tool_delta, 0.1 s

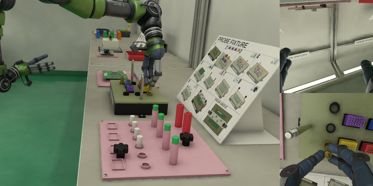R 56 231 943, -1 100 1, -41 -2 91, 4, tips 0 -11 145, 12 11 147, -12 10 146. L -413 246 1277, 86 -31 41, -47 -13 87, 126, tips 0 75 145, 12 -74 147, -12 -74 147. Base. Camera 325, 2 28 96, 100 -6 0

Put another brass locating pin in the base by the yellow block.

R501500505497502501496t500504499i500495498m500498499 L500500500t500500500i500500500m500500500 B500500500
